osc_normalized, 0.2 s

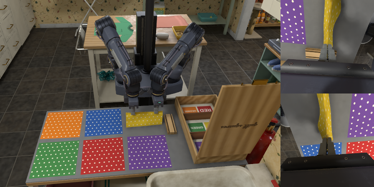R 484 -145 94, 0 0 -100, 100 0 0, 2. L 484 -21 93, 0 0 -100, -100 0 0, 2. Base. Camera 1396 -219 946, -78 9 -62, 11 99 2

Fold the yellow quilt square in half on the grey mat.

[0.028, 0.003, 0.041, 0.000, 0.000, 0.000, 0.99, 0.027, 0.003, 0.042, 0.000, 0.000, 0.000, 1.00, 0.000, 0.000, 0.000]
